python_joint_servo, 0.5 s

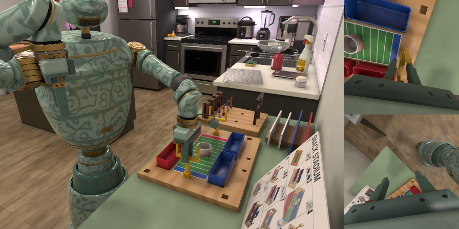R joints 122 56 -82 109 -125 143 107, 430 -273 346, 1 0 -100, -97 26 -1, 71. L joints 80 6 -63 66 107 -129 -66, 576 41 111, 1 1 -100, 26 -97 0, 27. Torso joints 284. Base. Camera 993 -480 566, -62 67 -41, 73 68 0
right.servo_j([2.132, 0.975, -1.426, 1.898, -2.174, 2.489, 1.864])
right.gripper.move(0.071)
left.servo_j([1.390, 0.101, -1.098, 1.151, 1.865, -2.256, -1.160])
left.gripper.move(0.027)
torso.move(0.284)
base.move(0.000, 0.000, 0.000)

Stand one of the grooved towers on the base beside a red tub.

right.servo_j([2.131, 0.974, -1.425, 1.898, -2.174, 2.489, 1.866])
left.servo_j([1.539, 0.263, -1.170, 1.351, 2.182, -2.375, -0.849])
left.gripper.move(0.048)
